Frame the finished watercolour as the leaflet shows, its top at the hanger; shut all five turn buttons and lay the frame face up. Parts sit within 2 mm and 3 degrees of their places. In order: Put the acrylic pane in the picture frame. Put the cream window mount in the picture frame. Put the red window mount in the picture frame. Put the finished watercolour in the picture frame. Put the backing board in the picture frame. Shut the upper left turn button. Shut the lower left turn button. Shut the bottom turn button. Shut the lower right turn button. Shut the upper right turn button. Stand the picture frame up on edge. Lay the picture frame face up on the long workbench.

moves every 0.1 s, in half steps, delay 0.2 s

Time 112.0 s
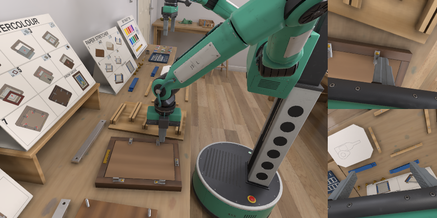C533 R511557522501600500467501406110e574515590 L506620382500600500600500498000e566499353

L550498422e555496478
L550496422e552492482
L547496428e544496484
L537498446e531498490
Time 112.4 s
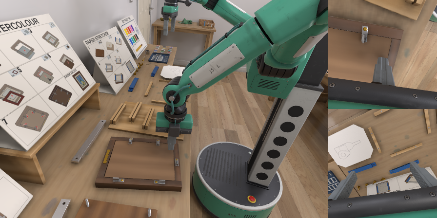C533 R511557522501600500467500406110e574515590 L514619368499600500600501498000e577497349

L526498463499502498500e519500493
L515498479e508502497
L506496494500500500500
L503498501
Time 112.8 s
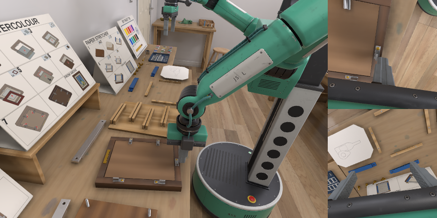C533 R511557522501600500467500406110e574515590 L522619356499600500600501498000e585496346

hold
L503500501
L503510498499498498500
L501518494499496498500
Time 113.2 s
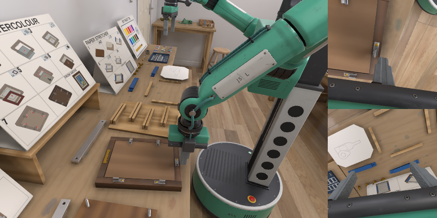C533 R511557522501600500467500406110e574516590 L523619355499600500600501498000e586496346

L497518495
L490510499
L483502503
L478498507
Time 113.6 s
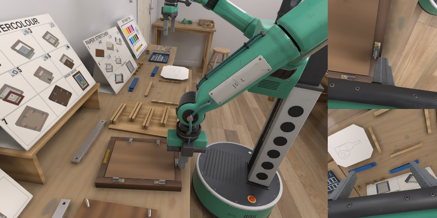C533 R511557522501600500467501406110e574516590 L521622354500600500600500500000e583498345

L475498513
L476498518
L484498519
L492496521
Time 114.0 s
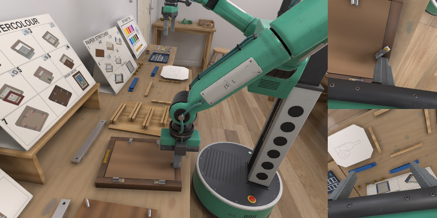C533 R511557522501600500467501406110e574515590 L516623356501600500600499500000e580501345

L500496514
L501492506
L501480497
L500472488
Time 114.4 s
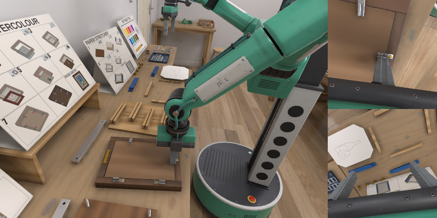C533 R511557522501600500467501406110e574515590 L515622359500600500600500500000e578501345

L496478463
L489490436e508516486
L483498419e503526482
L482498415
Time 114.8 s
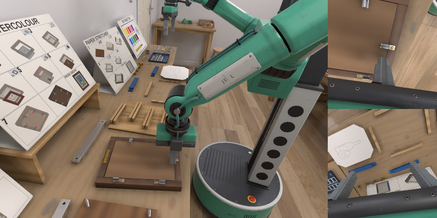C533 R511557522501600500467500406110e574515590 L514618353500600500600500500000e581500345

L486498429
L490496450
L498498473
hold
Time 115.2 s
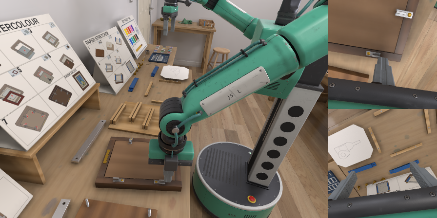C533 R511557522501600500467501406110e574516590 L509618336500600501600500500000e583506340

hold
hold
L501508502
L501516502
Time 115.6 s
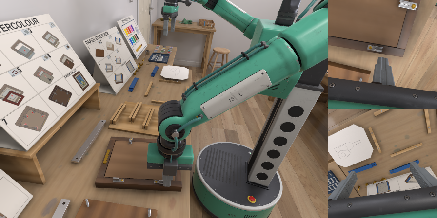C533 R511557522501600500467500406110e574516590 L509618335500600500600500500000e583507340

L501516506
L502510511
L501502521
L498498527
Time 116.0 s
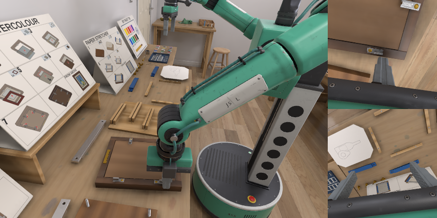C533 R511557522501600500467501406110e574516590 L509622336500600500600500500000e582508339

L492496529
L485496526
L481498519
L481498512
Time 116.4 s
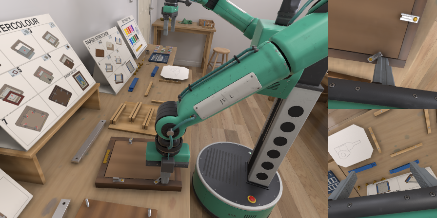C533 R511557522501600500467501406110e574516590 L508622341500600500600500500000e580508340

L490496506
L499492503
L506480501e500486507
L504470500e503482508
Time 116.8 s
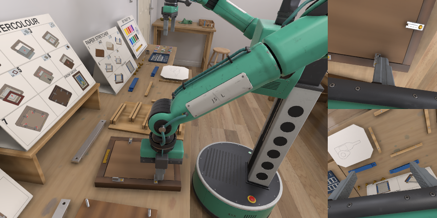C533 R511557522501600500467501406110e574516590 L504622343501600500600499500000e578510340

L480478494
L448492488
L423500482
L412500479e445564494
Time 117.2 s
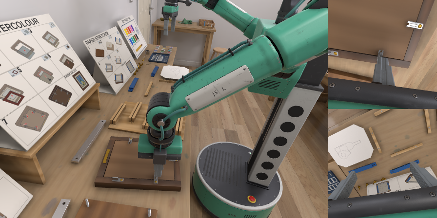C533 R511557522501600500467500406110e574515590 L501618342500600500600500499000e578508341

L409496479498498501500
L410494480
L422494480e443564507
L435498482e443544519
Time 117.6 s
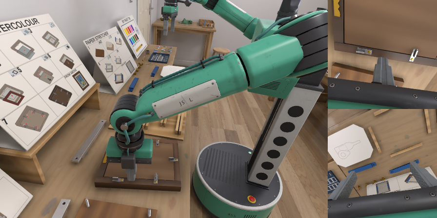C533 R511557522501600500467501406110e574515590 L482618338501600500600499500000e567521339

L462508488e453524520
L485518498
L500516504
L505510511
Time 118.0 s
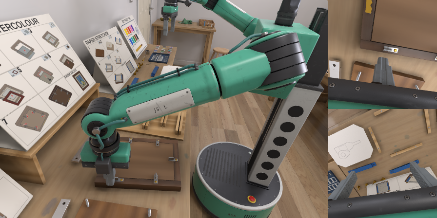C533 R511557522501600500467501406110e574515590 L470620335501600500600499500000e557530342

L505502520
L505498527
L512496530
L519496526
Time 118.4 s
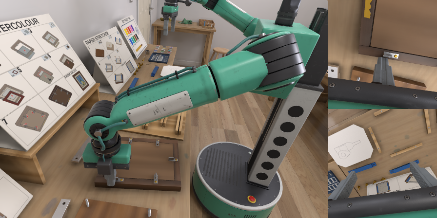C533 R511557522501600500467501406110e574515590 L470622338500600500600500500000e556530343

L524498520
L527498514
L519496507
L509492504
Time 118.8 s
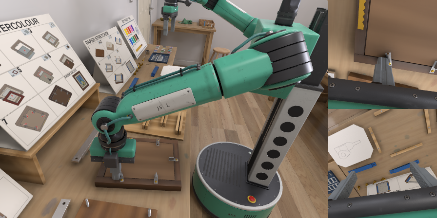C533 R511557522501600500467500406110e574515590 L473622342500600500600500500000e559529341

L501482502
L496470500502500499510
L498474501512500500508
L507486500526500500500
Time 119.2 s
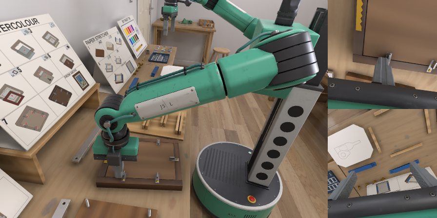C533 R511557522501600500467501406110e574515590 L474620343500600500600500500001e561529340

L512494497538500500506
L514494496545500500513
L513492499545498500500
L514490500540498501503
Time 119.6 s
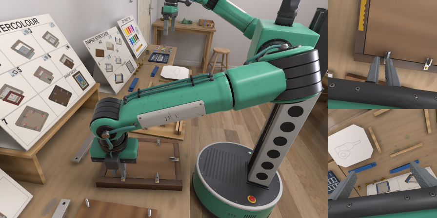C533 R511557522501600500467501406110e574515590 L475617342500598521600500500019e564535337

L513490502532500502500
L510490501523500500500
L507492500512500500500
L506496501504500500500
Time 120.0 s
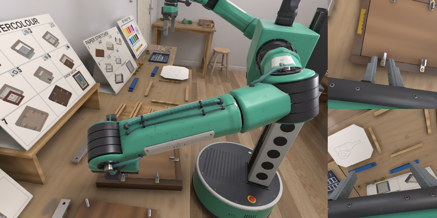C533 R511557522501600500467500406110e574515590 L476616342500589546600500500022e566544334

hold
L506496501
L506496501
L508506509
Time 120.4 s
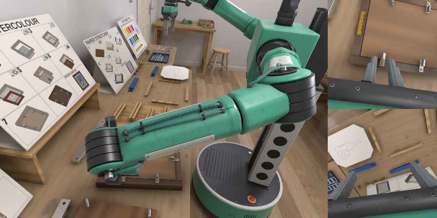C533 R511557522501600500467500406110e574515590 L476616342500587550600500500022e565544335

L508516516
L508520521
L507518522
L507514515499500503500
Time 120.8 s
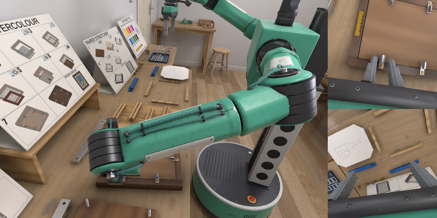C533 R511557522501600500467501406110e574515590 L477618344500587550600500500022e565545334

L505506508
L505500504
hold
hold
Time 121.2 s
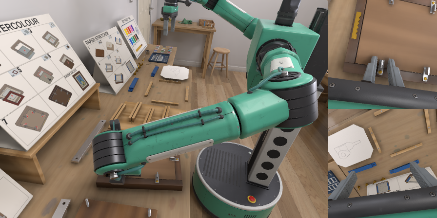C533 R511557522501600500467501406110e574515590 L477622346500587550600501500022e566547334

L506496501500500500478
hold
hold
hold
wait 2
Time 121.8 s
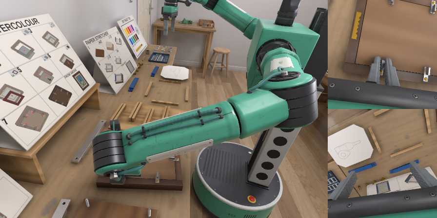C533 R511557522501600500467501406110e574515590 L477622346500587550600500500010e566547334

hold
hold
L507496503
L507494503
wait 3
L507490503494500499500
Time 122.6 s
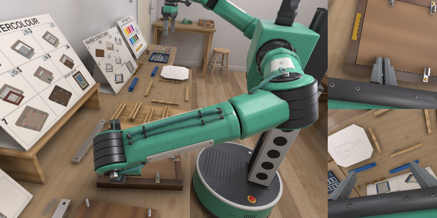C533 R511557522501600500467501406110e574515590 L477621346500587550600501500003e567547334

L506482506490500499500
L504466510481502500500
L502452515472502501500e511476498
L503442517465500501500
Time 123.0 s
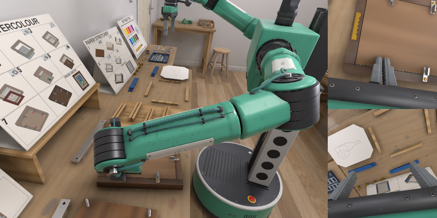C533 R511557522501600500467501406110e574515590 L478620346500588547600500500003e568547333

L506432517461500501500
L505428520453500501500
L505428523451500500500
L504434526451502500500
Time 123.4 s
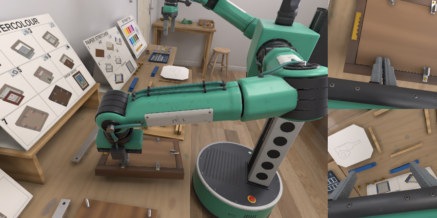C533 R511557522501600500467501406110e574515590 L477608350500598519600501500003e569533334

L502440527452502499500e466398559
L501446525451502500500
L502450529451500500500
L503454547451500500500
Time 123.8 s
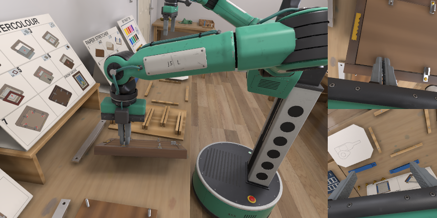C533 R511557522501600500467501406110e574515590 L478597354500599485600500500003e566516342

L504462568451500500500
L504470578450502498500e429454605
L502478579450502498500e427486590
L502486572455500500500e429512572
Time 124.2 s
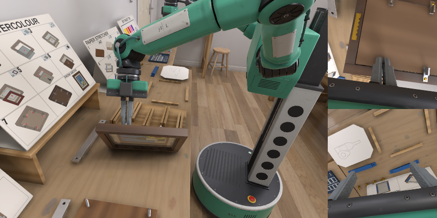C533 R511557522501600500467501406110e574515590 L478589364499587450600501500003e556498361

L503492566460500499500e431524564
L506496555467500499500e439528554
L506498543472500501500e452528544
L505500530481500500500e463526532
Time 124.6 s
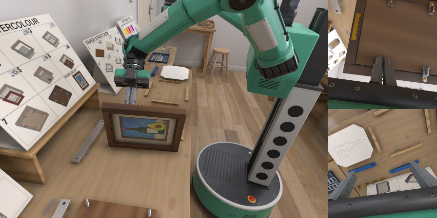C533 R511557522501600500467501406110e574515590 L478587380499564423600500499003e542498378

L504500521488498500500e473522521
L504498510493498500500e482514513
L504498502496500500526
L504496502498500501500
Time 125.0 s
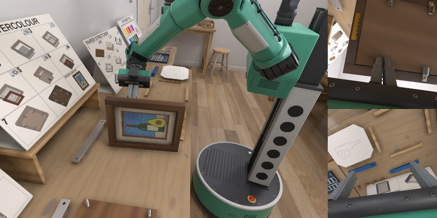C533 R511557522501600500467501406110e574515590 L478588387499551414600500499003e534503384

L504496502
hold
L502496503
L502484522e494504506
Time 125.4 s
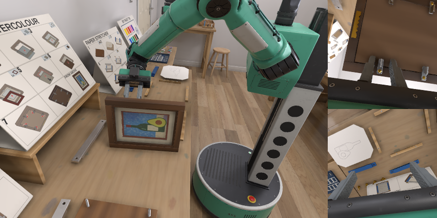C533 R511557522501600500467500406110e574515590 L479588387499550413600500499029e534503385

L501472539504504500500e497508495
L499466536515522498500e518500465
L495468522527540498500e544492438
L496470512532548494500e559494421
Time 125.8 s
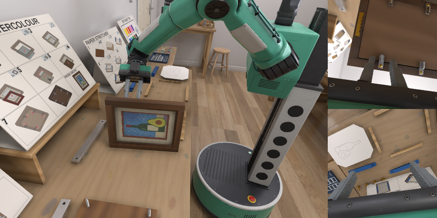C533 R511557522501600500467500406110e574515590 L478584393494554416600499493029e535503381

L495472510532550492500
L496476509531550490500
L498478508531550485505
L506482501529550482500
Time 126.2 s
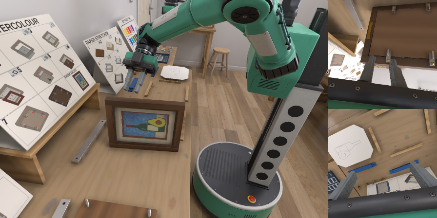C533 R511557522501600500467500406110e574515590 L477578395473571435592500461029e546502368

L512486493528550480506
L519494486526550477500
L523498481522550475506
L528498478521552473500
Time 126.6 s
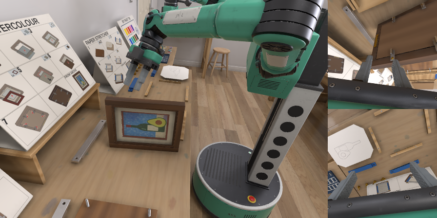C533 R511557522501600500467500406110e574515590 L478575394464586464572500430041e559512349

L530498477517552471506
L531498474513550468500e515560474
L531496474510550468505
L531496474507546470500
